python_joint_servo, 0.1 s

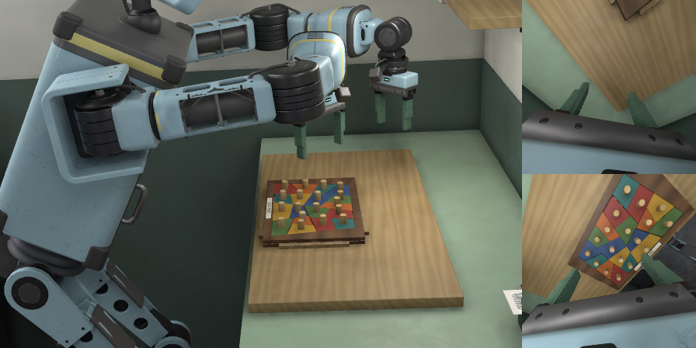R joints 123 6 -92 89 -83 89 -50, 460 46 163, -1 0 -100, -73 -69 0, 110. L joints 120 27 -94 60 94 -89 -109, 650 239 144, 1 -1 -100, -63 78 -1, 69. Torso joints 405. Base. Camera 324 -1715 799, 0 93 -37, 100 -2 -6
right.servo_j([2.155, 0.101, -1.604, 1.556, -1.448, 1.550, -0.876])
right.gripper.move(0.110)
left.servo_j([2.103, 0.476, -1.648, 1.039, 1.645, -1.550, -1.905])
left.gripper.move(0.069)
torso.move(0.405)
base.move(0.000, 0.000, 0.000)

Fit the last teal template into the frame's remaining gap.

finish()
